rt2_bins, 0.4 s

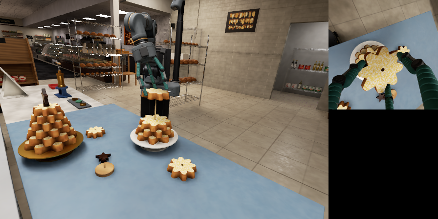R 637 41 1076, 16 35 -93, 38 84 38, 93. Camera 1381 80 1249, -94 0 -33, -2 100 6

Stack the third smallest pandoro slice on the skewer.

0 128 128 107 128 128 128 71
